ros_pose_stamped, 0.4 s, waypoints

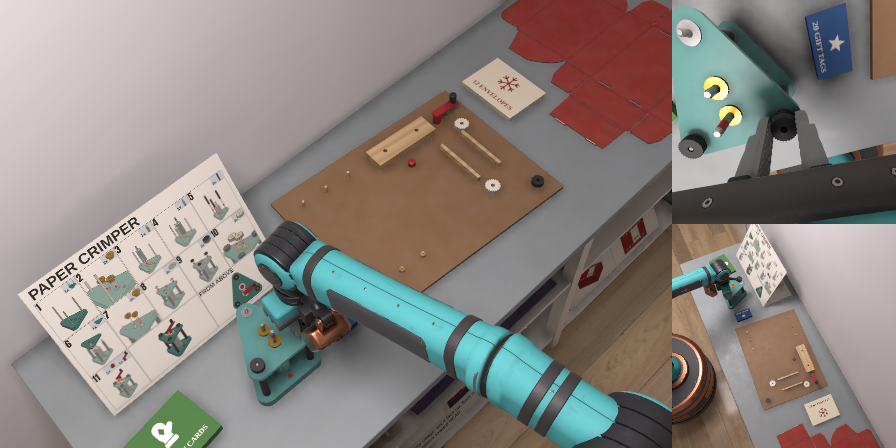R 521 281 146, 0 0 -100, 29 -96 0, 24. Camera -152 376 1403, 55 -14 -82, -34 -94 -7
pose: {position: {x: 0.5212, y: 0.2810, z: 0.1458}, orientation: {x: -0.989, y: -0.147, z: -0.001, w: 0.001}}
gripper: {position: 0.0241}

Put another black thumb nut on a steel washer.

pose: {position: {x: 0.5211, y: 0.2815, z: 0.1389}, orientation: {x: -0.989, y: -0.147, z: -0.002, w: 0.001}}
gripper: {position: 0.0214}
